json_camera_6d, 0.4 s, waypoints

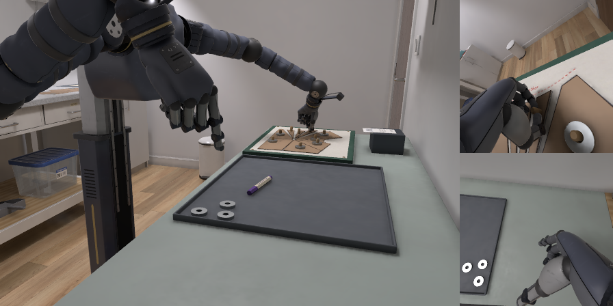R -59 -45 588, -8 67 74, 74 53 -41, 72, tips 15 -12 123, 15 106 124, 6 44 75, -10 40 66, -21 39 60. L 348 -96 1677, -6 96 28, 5 28 -96, 2, tips 18 -33 106, 18 -58 108, 7 -43 71, -10 -40 63, -21 -39 57. Base. Camera 363, 0 -97 -26
{"right": {"position": [-0.059, -0.045, 0.588], "rotation": [0.665, -0.514, 0.542, 0.742, 0.533, -0.406], "gripper": 0.072, "thumb": [0.015, -0.012, 0.123], "index": [0.015, 0.106, 0.124], "middle": [0.006, 0.044, 0.075], "ring": [-0.010, 0.040, 0.066], "little": [-0.021, 0.039, 0.060]}, "left": {"position": [0.348, -0.096, 1.677], "rotation": [0.997, 0.046, 0.069, 0.053, 0.281, -0.958], "gripper": 0.002, "thumb": [0.018, -0.033, 0.106], "index": [0.018, -0.058, 0.108], "middle": [0.007, -0.043, 0.071], "ring": [-0.010, -0.040, 0.063], "little": [-0.021, -0.039, 0.057]}, "base": [0.000, 0.000, 0.000]}

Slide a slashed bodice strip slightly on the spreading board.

{"right": {"position": [-0.060, -0.044, 0.588], "rotation": [0.672, -0.510, 0.538, 0.737, 0.536, -0.412], "gripper": 0.072, "thumb": [0.015, -0.012, 0.123], "index": [0.016, 0.106, 0.124], "middle": [0.006, 0.043, 0.075], "ring": [-0.010, 0.040, 0.066], "little": [-0.021, 0.039, 0.060]}, "left": {"position": [0.348, -0.093, 1.678], "rotation": [0.996, 0.050, 0.068, 0.051, 0.280, -0.959], "gripper": 0.002, "thumb": [0.017, -0.033, 0.106], "index": [0.018, -0.056, 0.107], "middle": [0.007, -0.043, 0.073], "ring": [-0.010, -0.040, 0.064], "little": [-0.021, -0.039, 0.058]}, "base": [0.000, 0.000, -0.001]}
